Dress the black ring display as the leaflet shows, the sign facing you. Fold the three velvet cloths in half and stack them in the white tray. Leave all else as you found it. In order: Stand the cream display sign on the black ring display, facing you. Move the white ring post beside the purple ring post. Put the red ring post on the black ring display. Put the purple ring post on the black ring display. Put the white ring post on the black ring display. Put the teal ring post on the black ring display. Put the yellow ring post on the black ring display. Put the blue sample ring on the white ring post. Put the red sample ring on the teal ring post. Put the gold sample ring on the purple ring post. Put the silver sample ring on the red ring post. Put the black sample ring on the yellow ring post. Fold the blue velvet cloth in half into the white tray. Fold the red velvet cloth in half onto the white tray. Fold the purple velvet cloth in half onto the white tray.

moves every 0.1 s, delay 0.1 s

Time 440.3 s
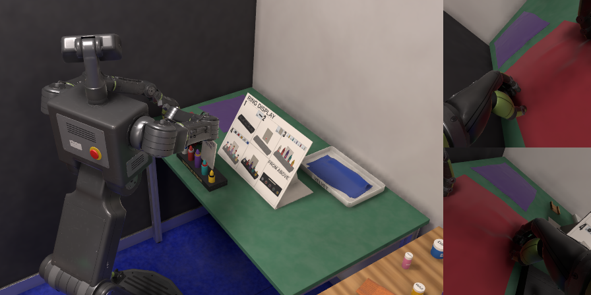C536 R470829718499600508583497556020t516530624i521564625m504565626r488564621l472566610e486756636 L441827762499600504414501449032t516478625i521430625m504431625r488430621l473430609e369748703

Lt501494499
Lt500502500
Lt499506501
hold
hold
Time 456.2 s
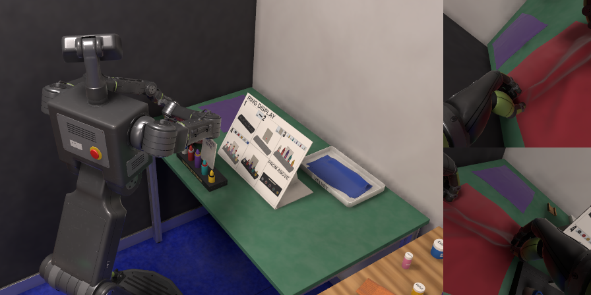C536 R469823717499600506583498556000t517539624i522554624m504550621r488555622l473557609e487753637 L442827762499600502413500451020t517470625i521433626m504436626r487436622l472433609e370749703

Lt501491499i501505500m500507498r500506499l500506500
Li500506500m500507498r500506499l501506499
Li500506499m500506498l501505499
Li500508498
Li500508498
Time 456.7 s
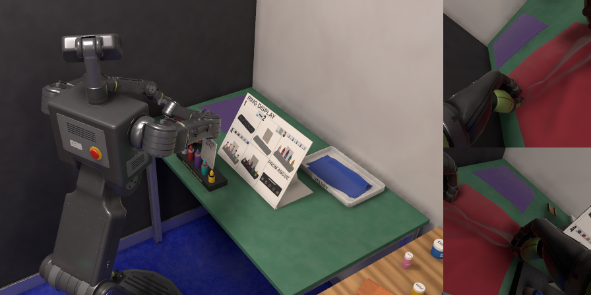C536 R469823717499600506583498556000t517539624i522554624m504550621r488555622l473557609e487753637 L442827762499600502413501451000t518457624i522436626m504448623r487444622l472442609e370749703

hold
Li499507498
Li499507498
Li499507498
Li499507498
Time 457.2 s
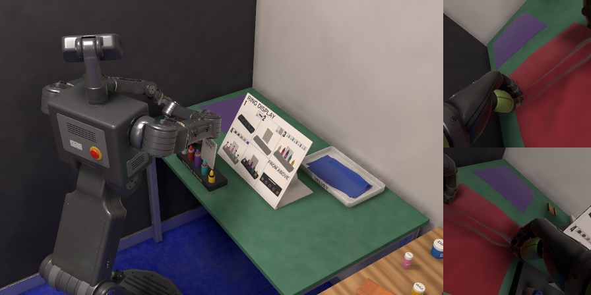C536 R469823717499600506583498556000t517539624i522554624m504550621r488555622l473557609e487753637 L442827762499600502413500451000t518458624i521444625m504449622r487445622l472443609e370749703

Lt501497499i499509497
hold
Li500507497
hold
hold
Li499507497
Li499508497
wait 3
R500498499 L500498498
R501497499 L500496498
R501496499 L500494498
R501495499 L500493498
R500495499 L500493498
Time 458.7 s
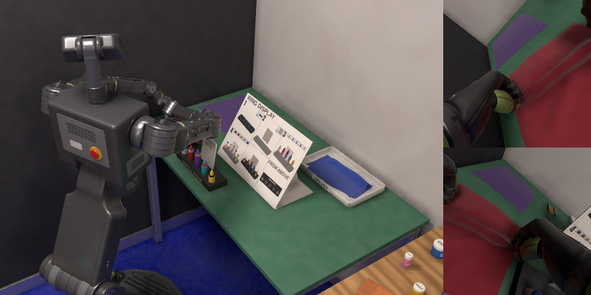C536 R469822717499600506583498556000t517539624i522554624m504550621r488555622l473557609e488753637 L442827762499600502413500451000t518460624i521445624m504449622r487445622l472443609e370749703

R500495499 L500493498
R501495499 L500491498e501493502
R501495498 L500489498
R501495498 L500487498
R501495499 L500487497
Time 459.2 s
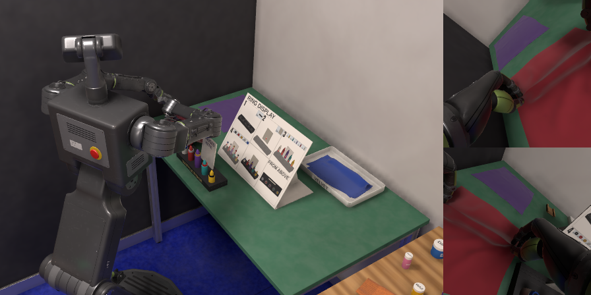C536 R469820717499600506583498556000t517539624i522554624m504550621r488555622l473557609e488752637 L442823762499600502413500451000t518460624i521446624m504449622r487445622l472443609e369745704

R501495499 L501486497
R501495499 L500487498
L501489498
R500497498 L501492498
R500498498 L501494497
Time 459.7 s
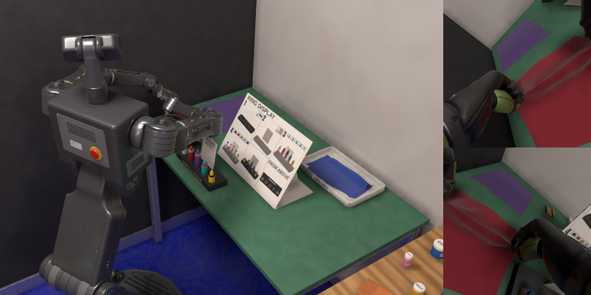C536 R469818717499600506583498556000t517539624i522554624m504550621r488555622l473557609e489751637 L442817762499600502413500451000t518460624i521446624m504449622r487445622l472443609e366741705

hold
hold
hold
R500498499 L500498499
R501495499 L501495499
R502491500 L502491498
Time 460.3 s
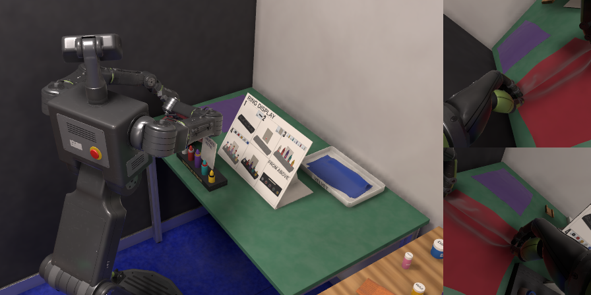C536 R469818717499600506583498556000t517539624i522554624m504550621r488555622l473557609e489751637 L442816762499600502413500451000t518460624i521446624m504449622r487445622l472443609e366741706

R504487500 L503485499501500500500
R505483500501500501500 L503482500
R505481501 L504481500
R504481501501499501500 L504481500
R504482501 L504481499
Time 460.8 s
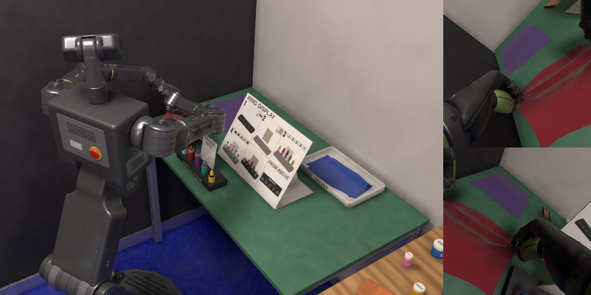C536 R471811718498600506583498556000t517539624i522554624m504550621r488555622l473557609e492747637 L444809763499600503413501451000t518460624i521446624m504449622r487445622l472443609e366737706

R505482501 L504480500501499499500
R505482501501500501500 L504480500e503489501
R505481501 L504480499
R506479501501499501500 L506477499
R508478500 L506476498500499500500
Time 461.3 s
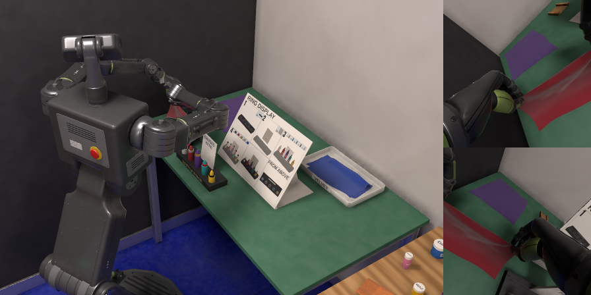C536 R473802720497600508582498557000t517539624i522554624m504550621r488555622l473557609e495743636 L446800763500600504413502451000t518460624i521446624m504450622r487445622l472443609e366731707

R510475500500498500500 L507473498500497500500
R510473500500497500500 L507471497500497501500
R512472500500497501500 L508471496500497501500
R512472500500497501500 L508471497500497500500
R512472500501497501500 L508470497500497500500e509484499
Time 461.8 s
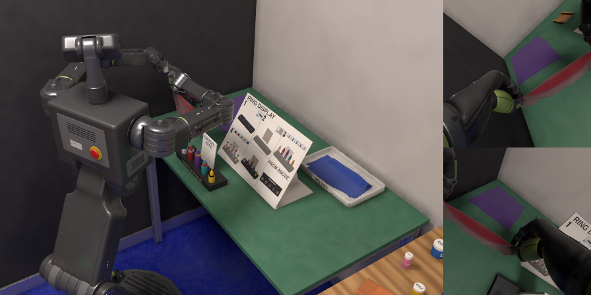C536 R478789721496600508580499560000t517539624i522554624m504550621r488555622l473557609e499735635 L450786763499600503415501447000t518460625i521446624m504450622r487445622l472443609e367724707

R511472500501497501500 L508470497500497501500e510483498
R512472500500497500500 L508470496e511485498
R512472500500497500500 L508470496500498500500
R512473500500497500500 L508470497500497500500
R512472500500497501500 L507470497500497501500
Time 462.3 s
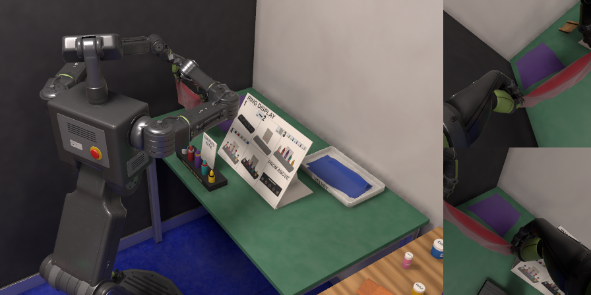C536 R484775721494600508577499564000t517539624i522554624m504550621r488555622l473557609e504728632 L454771762499600503418501443000t518461625i521447624m504450622r487445622l472443609e370715706

R510472500500497501500e502491499 L504471495500496501500
R509472499500496500500 L501471492500496500500
R506472497500496500500 L498471491500496500500
R504470496501496500500 L495471490500495500500
R501470496500495500500 L494472488500495500500e494482497
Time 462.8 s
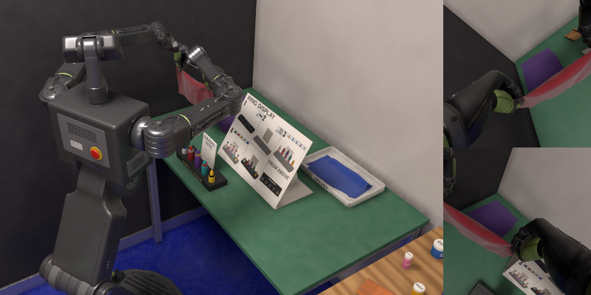C536 R490760722493599507572500569000t517539624i522554624m504550621r488555622l473557609e506722630 L456756760498600503422500438000t518461625i521447624m504450622r487445622l472443609e371707705

R500470495500494500500 L493473488500495500500e494482496
R499470495500494500500 L493472488500495500500e494483496
R499471494500495500500 L493472488500495500500e495485496
R500470494500495500500 L493472489500495500500e496485495
R500470494500494500500 L493472489499495500500
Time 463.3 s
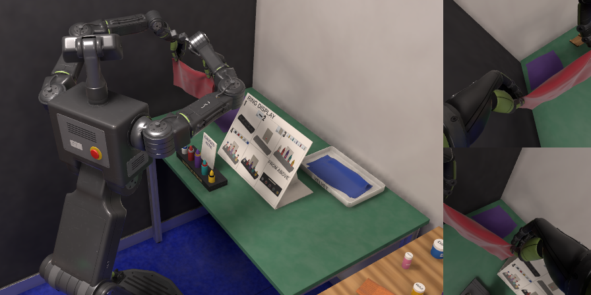C536 R490745720492599507565500576000t517539624i522554624m504550621r488555622l473557609e507714628 L452741754498600502428500430000t518461625i521447624m504450622r487445622l472443609e366697703

R500470495500494500500 L494472488499495499500
R499470495500495500500 L494472488500495500500
R499470494500495500500 L493472488500495500500
R499471494500495500500 L494473489500495500500
R500476495500496500500 L495478490500496500500
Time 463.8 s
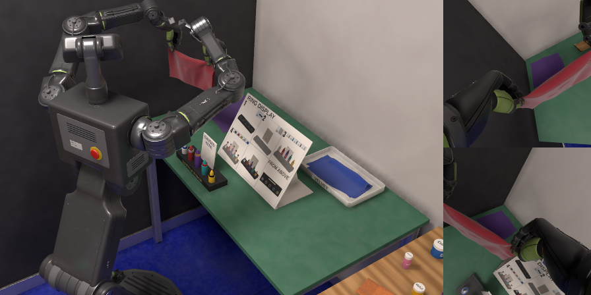C536 R489729718492599506557500582000t517539624i522554624m504550621r488555622l473557609e507707627 L449727748498600502435500424000t518461625i521447624m504450622r487445622l472443609e363689700

R499483497501497500500 L497484492500498500500
R500491498 L498491496
R500496498500499500500
hold
hold
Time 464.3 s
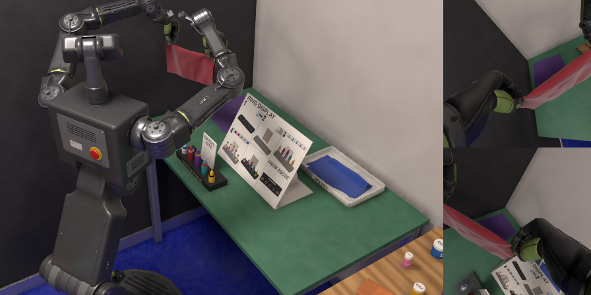C536 R489722717491599506553500585000t517539624i522554624m504550621r488555622l473557609e507703626 L447720746499600501438500421000t518461625i521447624m504450622r487445622l472443609e362686699

L499499498500499500500
hold
L499498498500500500500
R499499498
hold
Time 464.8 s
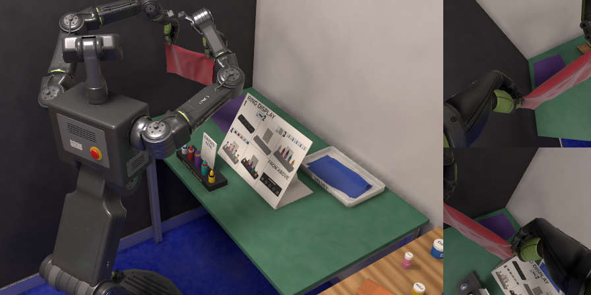C536 R489722716491599505553500585000t517539624i522554624m504550621r488555622l473557609e507703626 L447720746499600501439500421000t518461625i521447624m504450622r487445622l472443609e362686699

hold
hold
hold
hold
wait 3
B502498498
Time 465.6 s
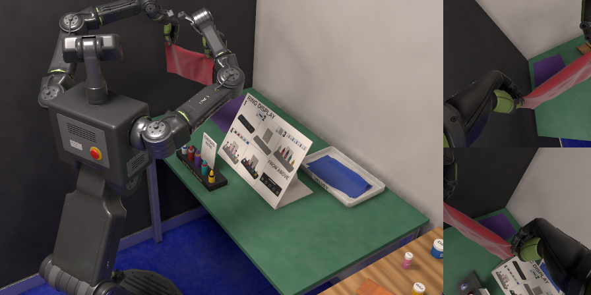C536 R489722716491599505553500585000t517539624i522554624m504550621r488555622l473557609e507703626 L447720746499600501438500421000t518461625i521447624m504450622r487445622l472443609e362686699

B507492493
B513484487
B519475480
B524468474
B529462469
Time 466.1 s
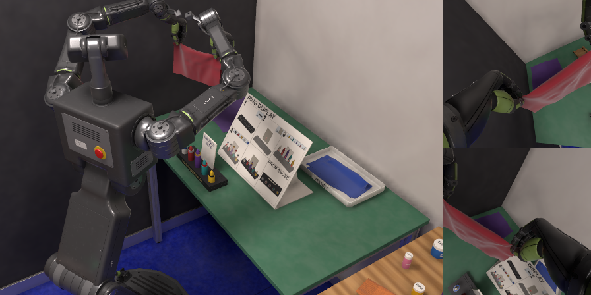C536 R500721714492600506556500583000t517539624i522554624m504550621r488555622l473557609e516703623 L459720745499600501436500423000t518461625i521447624m504450622r487445622l472443609e375686701

B533456465
B537452461
B539448458
B540446456
B541444454
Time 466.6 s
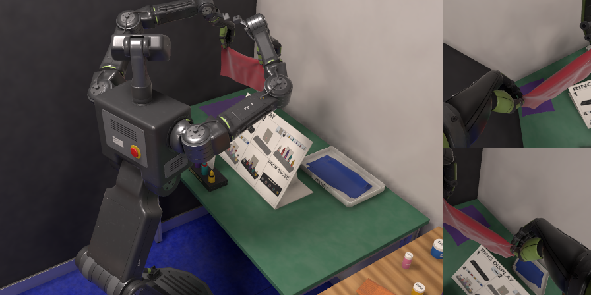C536 R547722702492599507567500575000t517539624i522554624m504550621r488555622l473557609e549703610 L510720738499600501426500433000t518461625i521447624m504450622r487445622l472443609e419686706

B542444454
B541445456
B539448458
B536452461
B533457464
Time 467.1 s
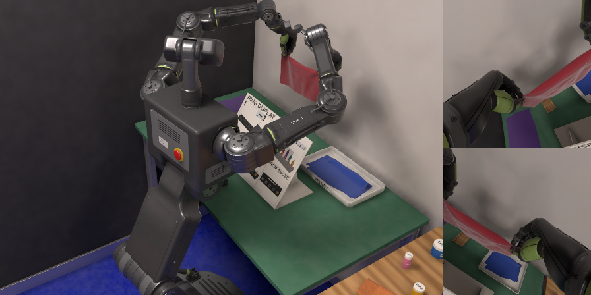C536 R600722678493599508578500563000t517539624i522553624m504550621r488555622l473557609e586703587 L570720719499600501416500446000t518461625i521447624m504450622r487445622l472443609e474686703

B529462469
B524469474
B519476480
B513483486
B507491493
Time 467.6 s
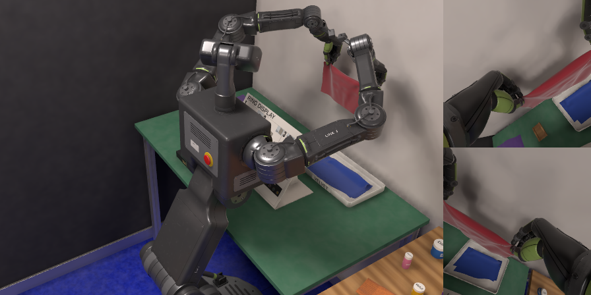C536 R633722657494599509584500554000t517539624i522553624m504550621r488555622l473557609e608703569 L607720702499600502410500456000t518461625i521447624m504450622r487445622l472443609e509686697

L496499501
hold
hold
hold
hold
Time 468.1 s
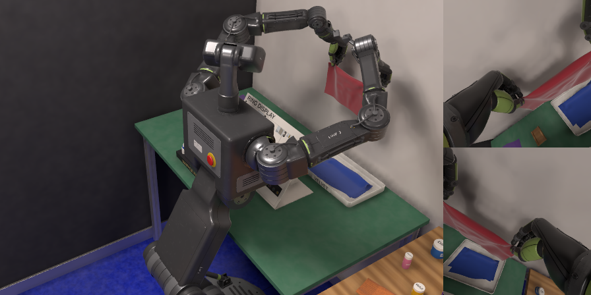C536 R634721655495599509585500553000t517539624i522553624m504550621r488555622l473557609e611703567 L610720700500600501410500457000t518461625i521447624m504450622r487445622l472443609e513686696

hold
hold
hold
hold
hold
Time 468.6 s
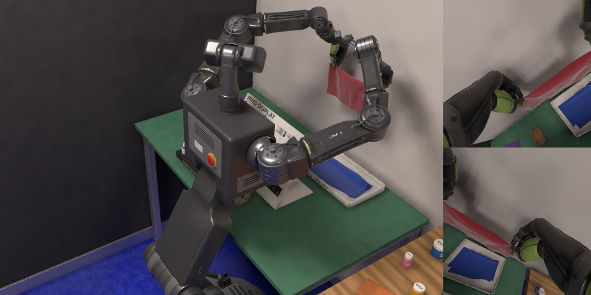C536 R636722655495599509585500553000t517539624i522553624m504550621r488555622l473557609e611703567 L611720700499600501410500457000t518461625i521447624m504450622r487445622l472443609e514686695

hold
hold
hold
hold
hold
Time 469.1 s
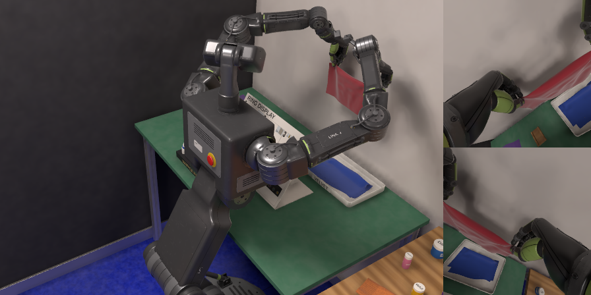C536 R635722655495599509585500553000t517539624i522553624m504550621r488555622l473557609e611703567 L611720700499600501410500457000t518461625i521447624m504450622r487445622l472443609e514686695

hold
hold
hold
hold
hold
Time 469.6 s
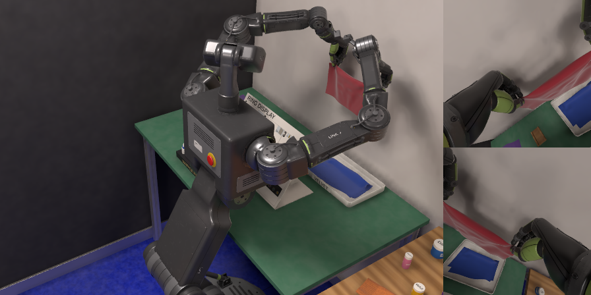C536 R635722655495599509585500553000t517539624i522553624m504550621r488555622l473557609e611703567 L610720700499600501410500457000t518461625i521447624m504450622r487445622l472443609e514686695

hold
hold
hold
hold
hold
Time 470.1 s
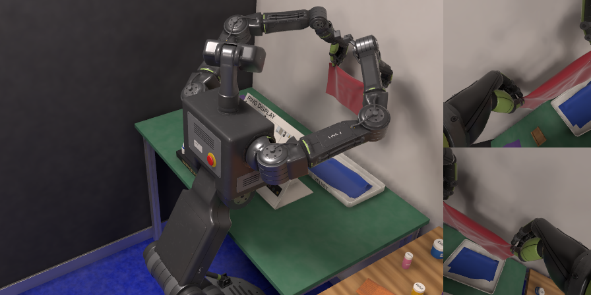C536 R635722655495599509585500553000t517539624i522553624m504550621r488555622l473557609e611703567 L610720700499600501410500457000t518461625i521447624m504450622r487445622l472443609e514686695

hold
hold
hold
R498503496500500501500 L498503495500500501500
R497510492499499502500 L496509491499499502500
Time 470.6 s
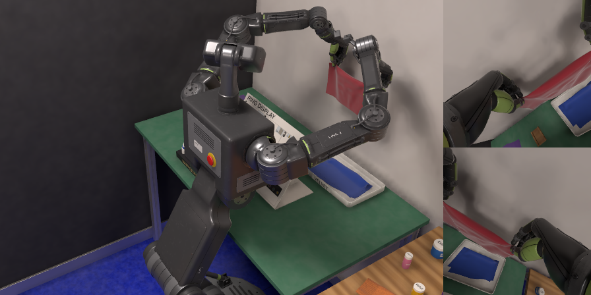C536 R635722655495599509585500553000t517539624i522553624m504550621r488555622l473557609e611703567 L610720700499600501410500457000t518461625i521447624m504450622r487445622l472443609e514686695

R496518488498499503500 L494517487498499503500
R495523485498499503500 L493523485498499503500
R495526484498499504500 L492526484498498504500
R495526484497498504500 L492526483498498504500
R495526484497498504500 L492525483498499504500e503504501
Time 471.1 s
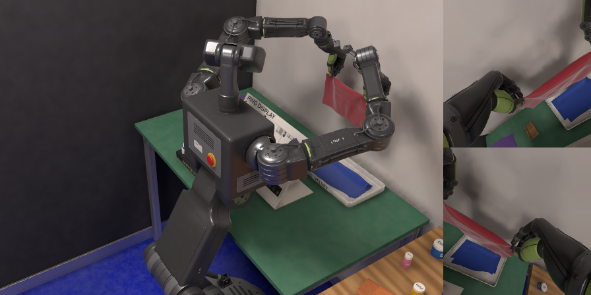C536 R633732649489599506584506554000t517539624i522553624m504550621r488555622l473557609e614709560 L608730694494600498411494455000t518461625i521447624m504450622r487445622l472443609e513689697

R494526484497498504500 L492525483498499504500e503504500
R494526484497499504500 L492525483498499504500e505506500
R494526484497499504500 L492526483498499504500e505507501
R494525485498499504500 L491526484498499504500
R494525486498499503500 L491525486498499504500
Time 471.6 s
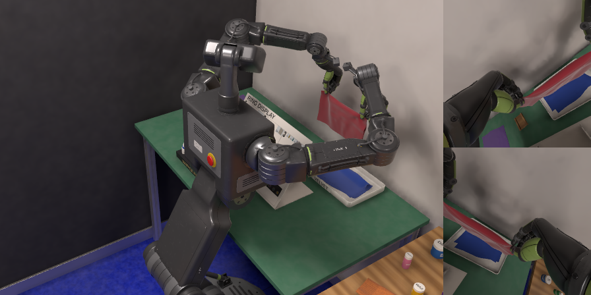C536 R630747641482598500582515556000t517539624i522553624m504550621r488555622l473557609e616717553 L604744685487599495413486453000t518461625i521447624m504450622r487445622l472443609e514691698

R493526487498499503500 L492525487498499503500
R492525488498499503500 L492525487498499503500
R492524488498500503500 L491525487498500503500
R492524488498500503500 L491525487498500503500e506508500
R492524488498500503500 L491525488498500503500e506507499
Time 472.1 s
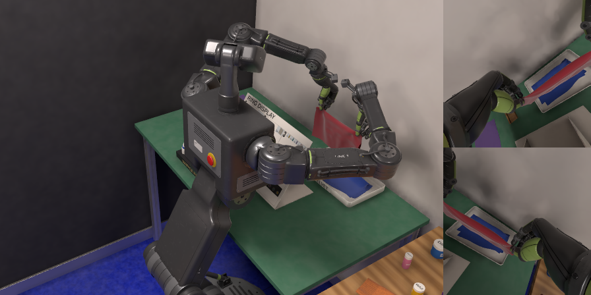C536 R627761634476597496580522556000t517539624i522553624m504550621r488555622l473557609e617724546 L599759678480598491415478453000t518461625i521447624m504450622r487445622l472443609e516696699

R492525488498500503500 L491525488498500503500
R492524489497500503500 L492524489498500503500
R493523491498500503500 L493523490498500503500
R494522493499500502500 L494523492
R496519495499500501500 L495520494500500501500
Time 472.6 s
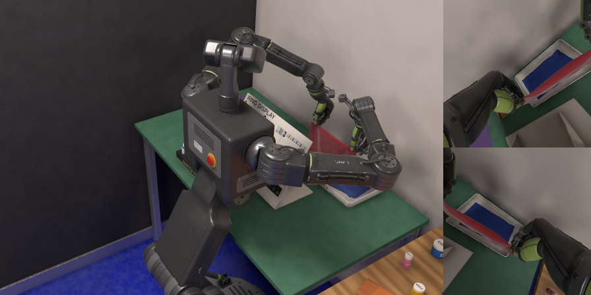C536 R623774628471595492578528555000t517539624i522553624m504550621r488555622l473557609e617730542 L595772672475596487416472453000t518461625i521447624m504450622r487445622l472443609e519700699

R497518497499500501500 L496519496500500501500
R498517498 L497518499499500501500
R498517499 L498517500e505507499
R498516500500500500500 L498516499
R498513500 L498513499
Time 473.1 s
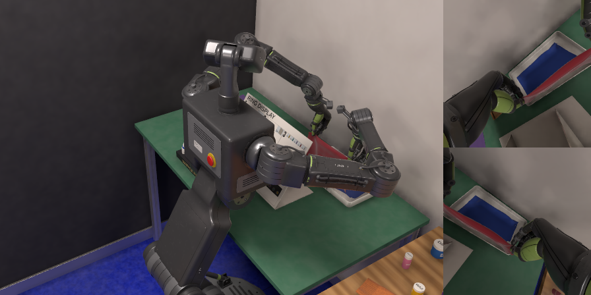C536 R622785627469595491578530555000t517539624i522553624m504550621r488555622l473557609e617735540 L594783671473595486417469454000t518461625i521447624m504450622r487445622l472443609e521705699

R498509499 L498509499
R498504499500500500500 L498504499500500500500
hold
L499499500
hold
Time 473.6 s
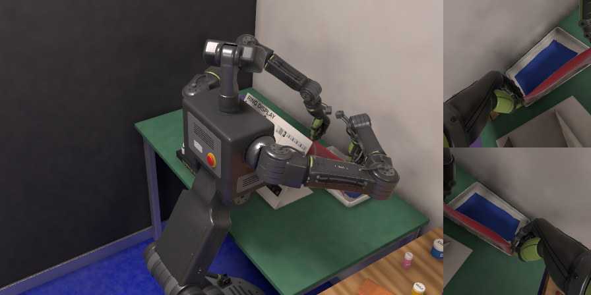C536 R621789627469595491578531555000t517539624i522553624m504550621r488555622l473557609e616737540 L594788670473595486417469454000t518461625i521447624m504450622r487445622l472443609e522707699

hold
hold
R499498500 L499499500
R500498501 L499499501
hold
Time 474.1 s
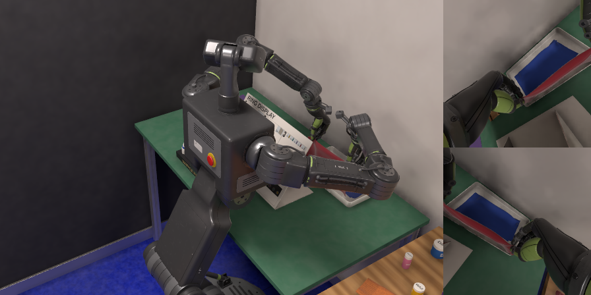C536 R621789627469595491578531555000t517539624i522553624m504550621r488555622l473557609e616737540 L594788671473595486417469454000t518461625i521447624m504450622r487445622l472443609e522707699

R499499500
hold
hold
hold
hold
hold
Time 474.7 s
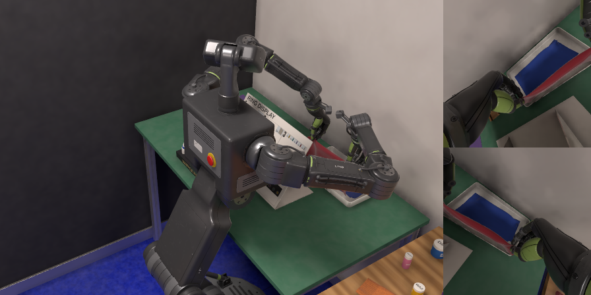C536 R621789627469595491578531555000t517539624i522553624m504550621r488555622l473557609e616737540 L594788671473595486417469454000t518461625i521447624m504450622r487445622l472443609e522707699

hold
hold
R499501500 L499502500
R500504500 L499505500
R500508500 L500508500
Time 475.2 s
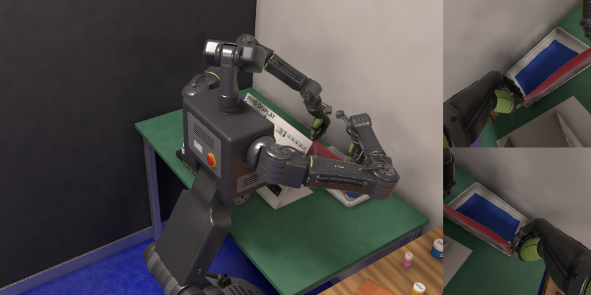C536 R622789627469595491578531555000t517539624i522553624m504550621r488555622l473557609e616737540 L594788671473595486417469454000t518461625i521447624m504450622r487445622l472443609e522707699

R501510501 L501510500
R503511502 L503511502
R505510503 L504510503
R506509504501500499500 L506509504501500499500
R506508505 L507508505
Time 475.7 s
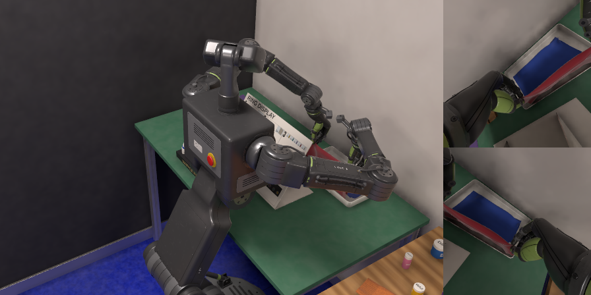C536 R623795628469595491578531555000t517539624i522553624m504550621r488555622l473557609e616739541 L595794672472595486417469454000t518461625i521447624m504450622r487445622l472443609e524711699

R507508505501500499500 L507509505501500499500
R507508505501500498500 L507508505501500498500
R508508505 L507509505
R507509505 L507509504
R507509505501500499500 L507508504501500499500
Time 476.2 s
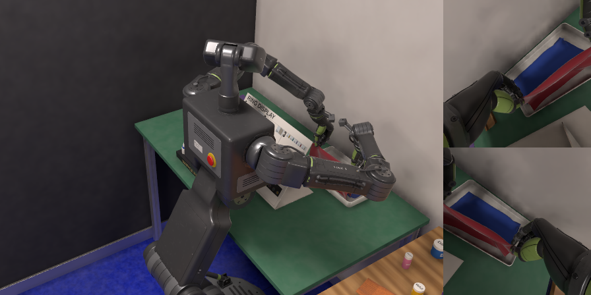C536 R628800631471595492578528555000t517539624i522553624m504550621r488555622l473557609e615742544 L600799675474596488416472453000t518461625i521447624m504450622r487445622l472443609e526715697

R507508505 L507508505501500498500
R508508504501501498500 L507508505
R507508505 L507508505501500498500e507506495
R507508505501500499500 L507508504
R507508505 L507508505
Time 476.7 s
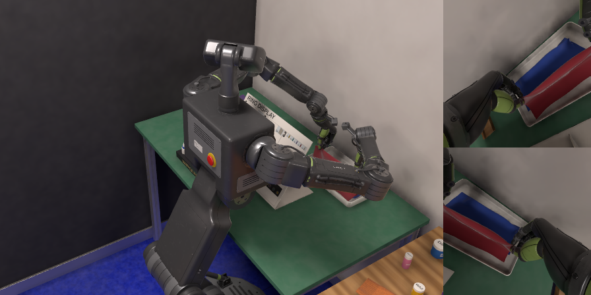C536 R632806634473596494579526555000t517539624i522553624m504550621r488555622l473557609e615744547 L605804678476597489416474453000t518461625i521447624m504450622r487445622l472443609e529719696

R507508504501500499500 L507509505501500499500
R507508505501500498500 L507508504
R507508505 L506508504501500498500
R506508504501500499500 L506508504
R505508504501500499500 L506509504
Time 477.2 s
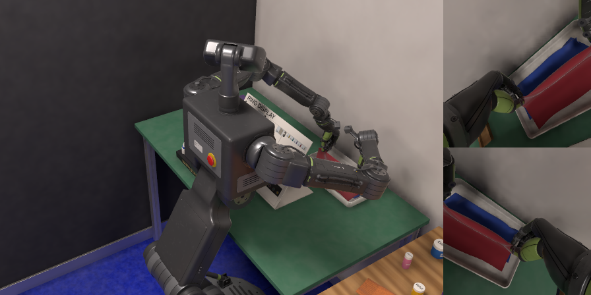C536 R637811637474597495579524556000t517539624i522553624m504550621r488555622l473557609e614746550 L609809680478597490415476453000t518461625i521447624m504450622r487445622l472443609e532723693

R506508504501500498500 L506508504501500499500
R506508504 L506508504501500498500
R506508503501500499500 L505508504
R506508504501500499500 L506508504
R506508504 L506508503501500499500
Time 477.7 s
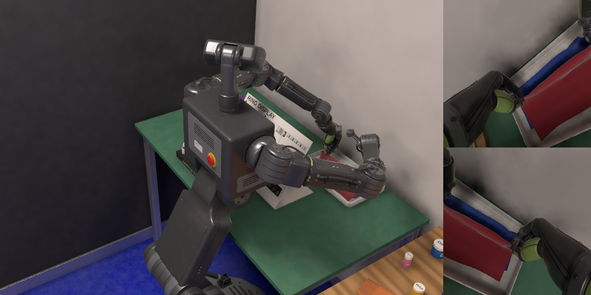C536 R641816639476597496580522556000t517539624i522553624m504550621r488555622l473557609e613748554 L613814683480598491415478452000t518461625i521447624m504450622r487445622l472443609e534728691

R506508504501500499500 L506508504501500498500
R505508504501500498500 L505508504
R505508504 L505508503501500498500
R505508503 L505507503
R505506503501500499500 L504506503
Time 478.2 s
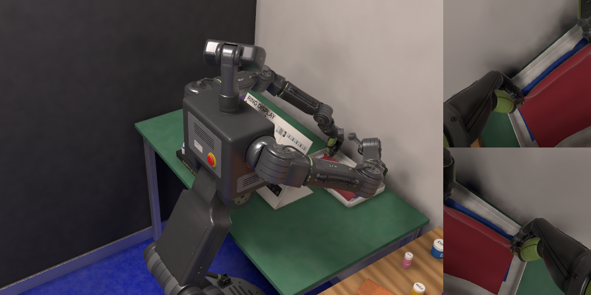C536 R645821641478598497580520556000t517539624i522553624m504550621r488555622l473557609e611751558 L617819685482598492414481452000t518461625i521447624m504450622r487445622l472443609e536733688

R504505503 L504505503e502513494
R503504502501500499500 L503504502501500499500e502513495
R503504502501500499500 L502505502
R503503502 L503503502
R501502501 L501502501500500499500
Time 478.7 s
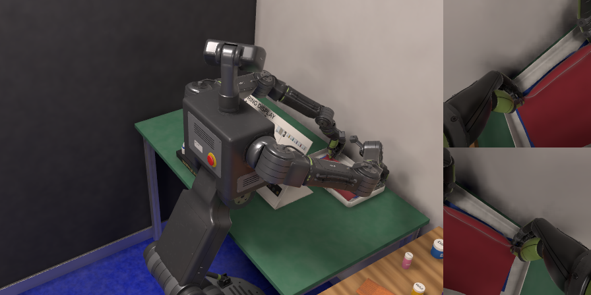C536 R647824643479598498580518557000t517539624i522553624m504550621r488555622l473557609e610752561 L620823687483598493414482452000t518461625i521447624m504450622r487445622l472443609e537738686

R500500500 L500500500
R499499500500500499500
hold
hold
R496495498 L496495498
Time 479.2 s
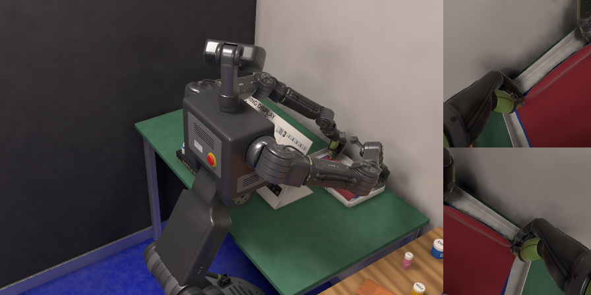C536 R648825644480598499581517557000t517539624i522553624m504550621r488555622l473557609e609753562 L620824688484599493414483452000t518461625i521447624m504450622r487445622l472443609e538739685

R493491496 L493491496
R490487493 L490487495
R488484492 L487484493
R487482492 L487482492
R487482492 L487482492
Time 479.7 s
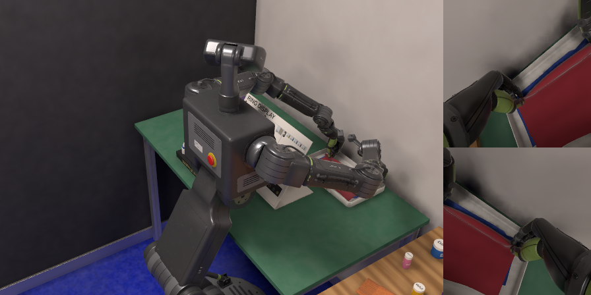C536 R645821642480598499581517557000t517539624i522553624m504550621r488555622l473557609e611751556 L617819685484599493414483452000t518461625i521447624m504450622r487445622l472443609e535734690

R487482491 L487482492e493484508
R487482492 L487483492
R488482492 L487483492
R488482493 L487482492
R488482492 L488481493
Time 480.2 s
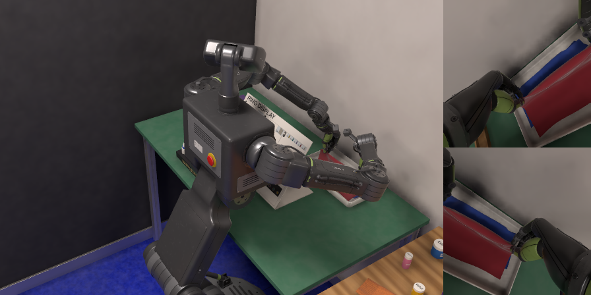C536 R638812637480598499581517557000t517539624i522553624m504550621r488555622l473557609e614747549 L611811681484599493414483452000t518461625i521447624m504450622r487445622l472443609e530726695

R488481493 L488481493
R489481493 L489481494
R489481493 L489481493
R489481493 L489481493e495486503
R490480494 L490481494
